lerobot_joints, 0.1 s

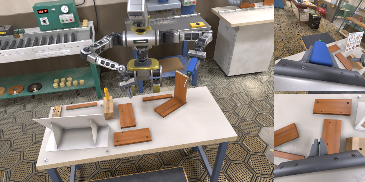R joints 93 39 -110 115 54 -54 -119, 475 -79 159, 48 26 -84, 49 -87 1, 6. L joints 96 90 -81 114 -82 38 -2, 503 338 405, 82 -40 -41, -44 -90 1, 42. Torso joints 461. Base. Camera 1737 87 1194, -78 -7 -62, -4 100 -7
{"right_j1.pos": 93.0, "right_j2.pos": 39.1, "right_j3.pos": -109.7, "right_j4.pos": 115.4, "right_j5.pos": 54.3, "right_j6.pos": -53.7, "right_j7.pos": -118.6, "right_grip.pos": 6, "left_j1.pos": 95.9, "left_j2.pos": 89.9, "left_j3.pos": -80.9, "left_j4.pos": 113.9, "left_j5.pos": -81.8, "left_j6.pos": 37.7, "left_j7.pos": -1.9, "left_grip.pos": 38, "t1.pos": 461.1, "forward.pos": 0.0, "left.pos": 0.0, "turn_left.pos": 0.0}

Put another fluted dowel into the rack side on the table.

{"right_j1.pos": 89.0, "right_j2.pos": 31.5, "right_j3.pos": -110.5, "right_j4.pos": 111.3, "right_j5.pos": 49.4, "right_j6.pos": -48.4, "right_j7.pos": -118.6, "right_grip.pos": 0, "left_j1.pos": 95.8, "left_j2.pos": 90.0, "left_j3.pos": -80.9, "left_j4.pos": 114.0, "left_j5.pos": -81.7, "left_j6.pos": 37.5, "left_j7.pos": -2.0, "left_grip.pos": 29, "t1.pos": 461.8, "forward.pos": -0.2, "left.pos": 0.0, "turn_left.pos": 0.0}
